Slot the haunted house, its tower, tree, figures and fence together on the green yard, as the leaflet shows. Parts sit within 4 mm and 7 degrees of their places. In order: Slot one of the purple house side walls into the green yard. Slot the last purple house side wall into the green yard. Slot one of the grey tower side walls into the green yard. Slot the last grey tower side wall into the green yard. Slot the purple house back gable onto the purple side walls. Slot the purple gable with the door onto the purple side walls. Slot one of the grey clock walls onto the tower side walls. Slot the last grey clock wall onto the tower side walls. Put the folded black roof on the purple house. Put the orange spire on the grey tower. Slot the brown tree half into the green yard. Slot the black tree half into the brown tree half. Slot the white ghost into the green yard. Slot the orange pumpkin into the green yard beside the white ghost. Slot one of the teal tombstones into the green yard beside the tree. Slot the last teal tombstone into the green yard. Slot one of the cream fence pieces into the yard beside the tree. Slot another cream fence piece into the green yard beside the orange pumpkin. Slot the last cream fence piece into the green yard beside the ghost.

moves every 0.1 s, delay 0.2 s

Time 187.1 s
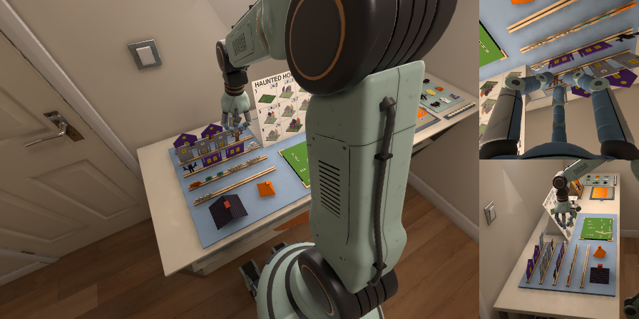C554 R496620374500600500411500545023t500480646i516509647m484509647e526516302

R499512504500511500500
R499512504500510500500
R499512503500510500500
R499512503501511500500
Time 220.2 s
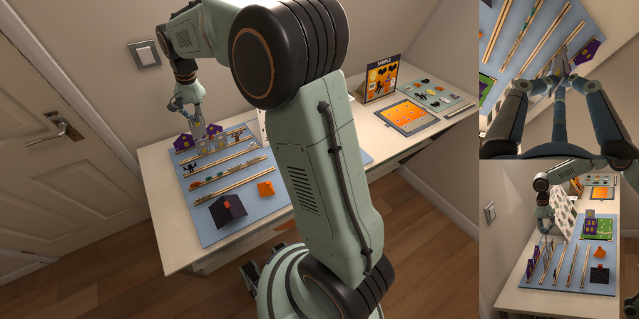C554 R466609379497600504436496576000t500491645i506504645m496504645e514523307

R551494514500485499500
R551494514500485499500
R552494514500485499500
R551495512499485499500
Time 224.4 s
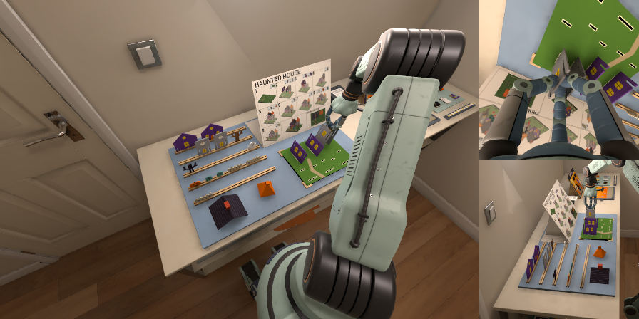C554 R603642398500600501410501457000t500491645i506504645m496504645e569539328

R500503500
hold
hold
R502500501t500514492i483490488m517490487
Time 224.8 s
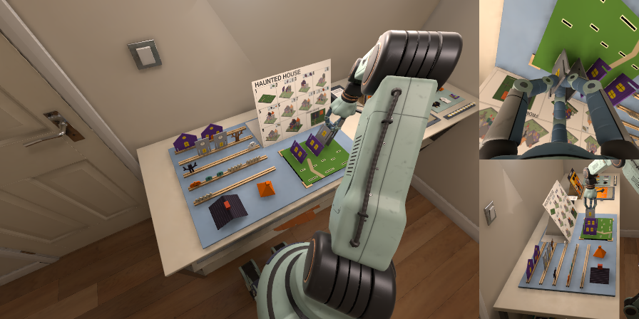C554 R603644398500600501410501457000t500491645i506504644m496504645e569540328

R503500502t500499500i499500500m501500500
R504500502t500498500i502501500m498501500
R504500502t500496500i503502500m497502500
R504500502t500491500i508504500m490505500
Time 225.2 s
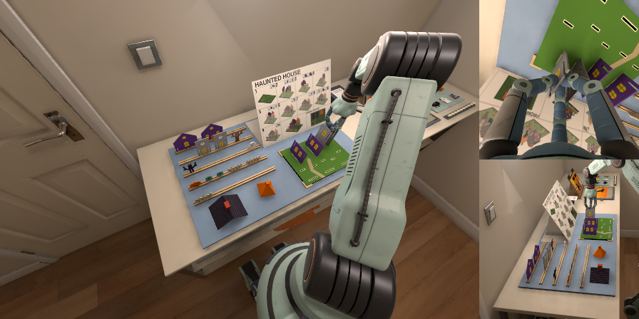C554 R604644398500600501410501457003t500488646i507505645m494505646e569540329

R503499501t500489500i508504501m490505500
R502494500t500494501i507504501m491504501
R500487500i505502501
R498480500
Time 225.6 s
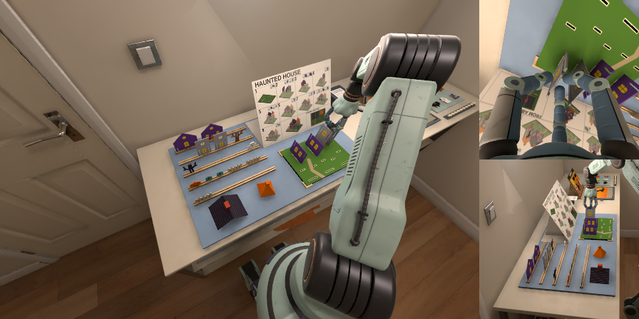C554 R605643398500600501410500457023t500478646i515509646m485510646e570541329

R494475500500502500500
R482471499500505500500m499500500
R468470498499508500500
R457475497499511500500
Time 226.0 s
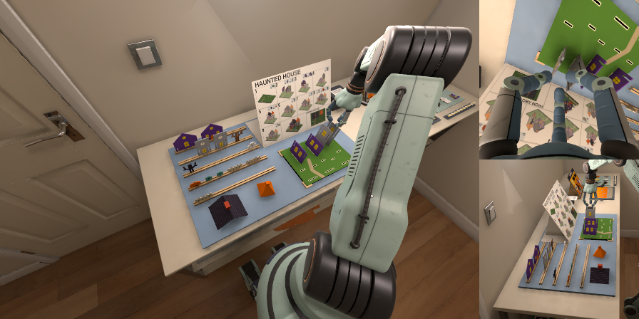C554 R602633398500600501408501461026t500479647i518510646m483510646e567535325

R450483497500514500500
R448490497500514501500
R448493497499514501500
R448496497499514500500
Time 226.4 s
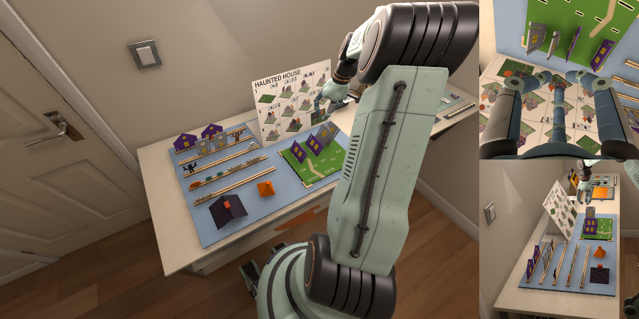C554 R581624398500600501402501479026t500479647i518510646m482510646e556528320

R447498497500514500500
R447499497500514501500
R448501497500515501500
R447503497499515501500
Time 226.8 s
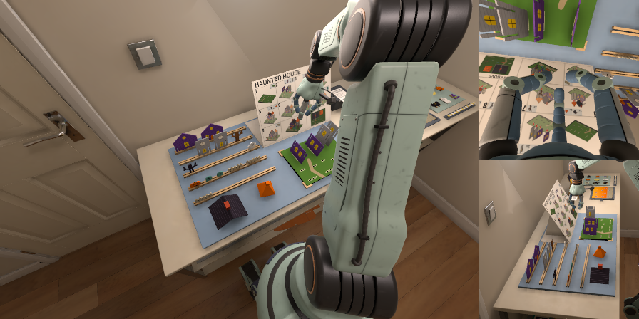C554 R558623397500600501400500500026t500479647i518510646m482510646e546524317

R447503497499514500500
R447504497500514500500
R448504497500514501500
R448505497500514501500
